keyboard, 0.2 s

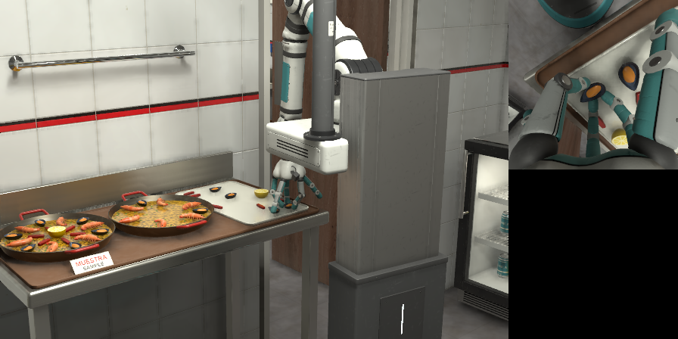R 109 679 2117, 0 100 0, -70 0 72, 26, tips 0 -21 147, 109 -35 133, 13 18 147, -12 16 147, -109 -35 133. Base. Camera 705, 0 26 97, 100 0 0

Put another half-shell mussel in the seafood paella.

> a1 r12 s1 x15 index -1 0 1 little 3 0 2
